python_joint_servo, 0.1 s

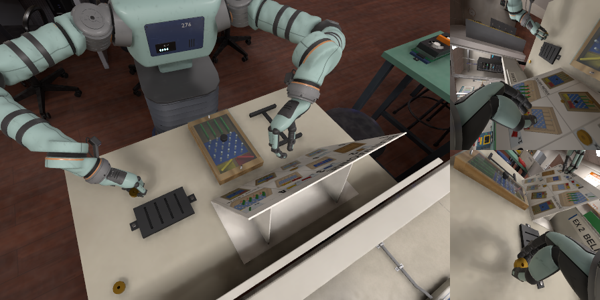R joints 71 81 -65 105 117 -50 -15, 536 -247 37, 0 0 -100, 51 86 0, 18, tips 12 22 104, 18 51 106, 4 54 105. L joints 90 57 -48 90 103 -77 -10, 650 124 225, 46 12 -88, -26 96 0, 14, tips 12 -26 105, 18 -52 105, 4 -52 105. Torso joints 149. Base. Camera 868 -126 653, -51 23 -83, 35 93 4
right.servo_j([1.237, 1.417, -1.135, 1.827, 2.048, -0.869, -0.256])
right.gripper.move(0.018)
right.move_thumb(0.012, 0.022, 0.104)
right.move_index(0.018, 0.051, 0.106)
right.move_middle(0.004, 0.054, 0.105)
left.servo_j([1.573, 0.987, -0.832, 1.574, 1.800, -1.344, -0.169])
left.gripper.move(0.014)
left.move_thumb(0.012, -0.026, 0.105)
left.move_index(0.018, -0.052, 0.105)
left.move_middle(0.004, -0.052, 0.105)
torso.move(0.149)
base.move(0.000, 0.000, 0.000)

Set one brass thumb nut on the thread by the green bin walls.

right.servo_j([1.325, 1.446, -1.161, 1.862, 2.105, -0.924, -0.223])
right.gripper.move(0.003)
right.move_thumb(0.014, 0.034, 0.101)
right.move_index(0.018, 0.043, 0.104)
right.move_middle(0.004, 0.050, 0.104)
left.servo_j([1.575, 0.989, -0.832, 1.576, 1.802, -1.346, -0.167])
left.gripper.move(0.013)
